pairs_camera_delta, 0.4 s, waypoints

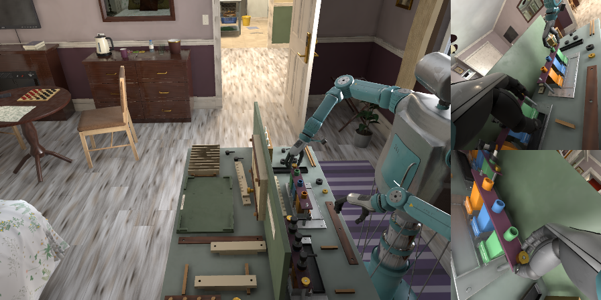R 355 78 1581, 2 84 54, -87 28 -40, 36, tips 15 21 124, 21 72 125, 4 72 126. L 463 244 1157, -14 75 65, 75 51 -42, 58, tips 15 -10 124, 22 -83 126, 4 -83 125. Base. Camera 1050, -2 -84 -54

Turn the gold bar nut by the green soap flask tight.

R: position x=-1 y=+0 z=+1 grip=-10 thumb thumb_x=+0 thumb_y=+5 thumb_z=+0 index index_x=+0 index_y=-4 index_z=+0 middle middle_x=+0 middle_y=-6 middle_z=+0 | L: grip=+1 thumb thumb_x=+0 thumb_y=+0 thumb_z=+0 index index_x=+0 index_y=+0 index_z=+0 middle middle_x=+0 middle_y=+0 middle_z=+0 | base forward=+0 left=+0 turn_left=+0.0
